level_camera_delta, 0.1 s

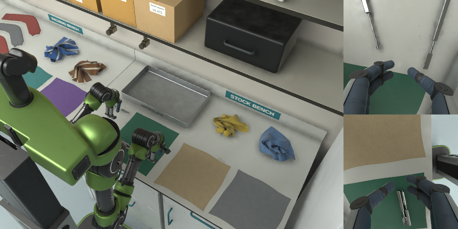R -85 1339 855, 0 100 1, -61 1 -79, 21, tips 0 -20 146, 12 19 147, -12 19 146. L -313 1360 1136, 0 100 0, 45 0 89, 26, tips 0 22 145, 12 -21 146, -12 -21 146. Base. Camera 1437, -1 77 64, 100 1 0

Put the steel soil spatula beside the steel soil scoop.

Rt500500500i500500500m500500500 L483505555502497502499t500500500i500501500m500501500 B500500500
